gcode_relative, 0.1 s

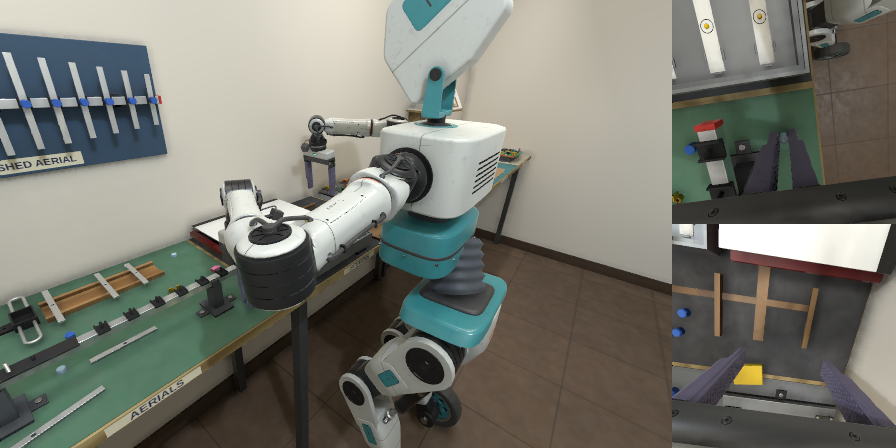R 586 -176 888, 0 -11 -99, 100 -1 0, 110. L 286 414 829, 0 0 -100, -100 1 0, 14. Base. Camera -232 754 1306, 56 -71 -42, -78 -63 3

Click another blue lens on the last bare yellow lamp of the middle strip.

T2 G91 G1 X6.1 Y-13.0 Z15.6 A0.0 B0.0 C0.0 S0.2
